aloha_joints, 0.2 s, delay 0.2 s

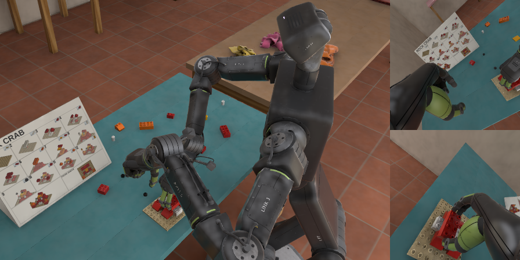R joints 77 6 -117 97 -141 37 -126, 364 129 66, 1 0 -100, 41 91 0, 58, tips 16 10 125, 24 82 125, 7 82 126, -10 42 56, -22 41 51. L joints 58 82 -43 128 84 -70 20, 401 288 335, 0 0 -100, -90 44 0, 22, tips 15 -21 124, 15 -73 125, 6 -44 74, -10 -40 66, -22 -40 59. Torso joints 476. Base. Camera 93 977 1164, 18 -74 -65, -96 -27 4
[1.005, 1.429, -0.743, 2.231, 1.468, -1.215, 0.341, 0.23, 0.015, -0.021, 0.124, 0.015, -0.073, 0.125, 0.006, -0.044, 0.074, -0.010, -0.040, 0.066, -0.022, -0.040, 0.059, 1.342, 0.108, -2.034, 1.688, -2.461, 0.646, -2.202, 0.60, 0.016, 0.010, 0.125, 0.024, 0.082, 0.125, 0.007, 0.082, 0.126, -0.010, 0.042, 0.056, -0.022, 0.041, 0.051, 0.476, 0.000, 0.000, 0.000]

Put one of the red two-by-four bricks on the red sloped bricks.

[1.005, 1.428, -0.743, 2.231, 1.467, -1.216, 0.341, 0.24, 0.015, -0.021, 0.124, 0.015, -0.073, 0.125, 0.006, -0.044, 0.075, -0.010, -0.040, 0.066, -0.021, -0.040, 0.059, 1.344, 0.111, -2.035, 1.685, -2.458, 0.642, -2.204, 0.44, 0.017, 0.042, 0.119, 0.023, 0.066, 0.123, 0.006, 0.064, 0.121, -0.011, 0.042, 0.056, -0.021, 0.041, 0.051, 0.476, 0.000, 0.000, 0.000]
